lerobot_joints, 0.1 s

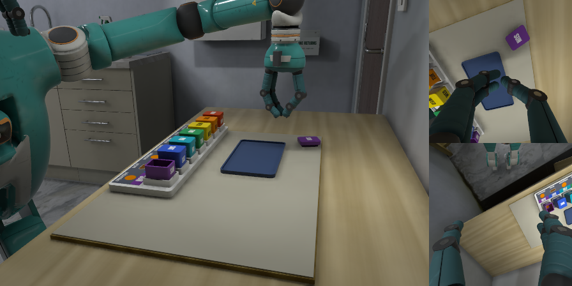R joints 153 54 -77 99 131 -101 -6, 370 -36 307, 0 0 -100, 0 100 0, 126, tips 0 -75 146, 12 74 147, -12 74 147. L joints 88 98 -54 81 -80 97 14, 495 519 108, 0 0 -100, 99 11 0, 1, tips 0 9 145, 12 -8 147, -12 -9 147. Torso joints 384. Base. Camera 923 -162 310, -65 69 -33, 73 68 -3
{"right_j1.pos": 153.1, "right_j2.pos": 53.9, "right_j3.pos": -77.2, "right_j4.pos": 98.9, "right_j5.pos": 131.3, "right_j6.pos": -101.2, "right_j7.pos": -6.2, "right_grip.pos": 100, "right_thumb_x.pos": 0.0, "right_thumb_y.pos": -74.9, "right_thumb_z.pos": 145.6, "right_index_x.pos": 11.5, "right_index_y.pos": 73.6, "right_index_z.pos": 146.7, "right_middle_x.pos": -11.5, "right_middle_y.pos": 73.6, "right_middle_z.pos": 146.7, "left_j1.pos": 88.3, "left_j2.pos": 98.3, "left_j3.pos": -53.7, "left_j4.pos": 81.4, "left_j5.pos": -79.7, "left_j6.pos": 96.7, "left_j7.pos": 14.5, "left_grip.pos": 0, "left_thumb_x.pos": 0.0, "left_thumb_y.pos": 8.9, "left_thumb_z.pos": 145.2, "left_index_x.pos": 11.5, "left_index_y.pos": -8.1, "left_index_z.pos": 146.9, "left_middle_x.pos": -11.5, "left_middle_y.pos": -9.4, "left_middle_z.pos": 146.6, "t1.pos": 384.0, "forward.pos": 0.0, "left.pos": 0.0, "turn_left.pos": 0.0}

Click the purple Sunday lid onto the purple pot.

{"right_j1.pos": 153.1, "right_j2.pos": 53.9, "right_j3.pos": -77.2, "right_j4.pos": 98.9, "right_j5.pos": 131.3, "right_j6.pos": -101.2, "right_j7.pos": -6.2, "right_grip.pos": 100, "right_thumb_x.pos": 0.0, "right_thumb_y.pos": -74.9, "right_thumb_z.pos": 145.6, "right_index_x.pos": 11.5, "right_index_y.pos": 73.6, "right_index_z.pos": 146.8, "right_middle_x.pos": -11.5, "right_middle_y.pos": 73.6, "right_middle_z.pos": 146.8, "left_j1.pos": 88.4, "left_j2.pos": 98.1, "left_j3.pos": -53.8, "left_j4.pos": 80.7, "left_j5.pos": -79.9, "left_j6.pos": 96.8, "left_j7.pos": 14.9, "left_grip.pos": 11, "left_thumb_x.pos": 0.0, "left_thumb_y.pos": 19.5, "left_thumb_z.pos": 145.2, "left_index_x.pos": 11.5, "left_index_y.pos": -18.2, "left_index_z.pos": 146.8, "left_middle_x.pos": -11.5, "left_middle_y.pos": -18.4, "left_middle_z.pos": 146.6, "t1.pos": 384.1, "forward.pos": 0.1, "left.pos": 0.0, "turn_left.pos": 0.0}
